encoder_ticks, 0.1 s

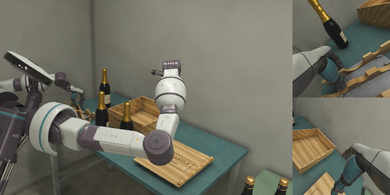R joints 38 91 30 106 89 -85 17, 615 -578 317, 0 0 -100, 100 0 0, 119, tips 21 -14 152, 30 130 154, 6 130 155. L joints 114 57 -76 112 63 -66 38, 776 202 56, 0 0 -100, -94 33 0, 18, tips 22 -39 153, 30 -77 155, 6 -77 155. Torso joints 279. Base. Camera -786 -1010 930, 85 36 -38, 40 -91 4
2479,3082,2390,3254,3063,1084,2236,119,21,-14,152,30,130,154,6,130,155,3347,2697,1183,3321,2768,1301,2481,18,22,-39,153,30,-77,155,6,-77,155,279,0,0,2048

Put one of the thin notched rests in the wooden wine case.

2479,3081,2390,3254,3062,1084,2236,119,21,-14,152,30,130,154,6,130,155,3347,2697,1183,3321,2768,1301,2481,10,22,-42,153,30,-72,155,6,-71,155,279,0,0,2048
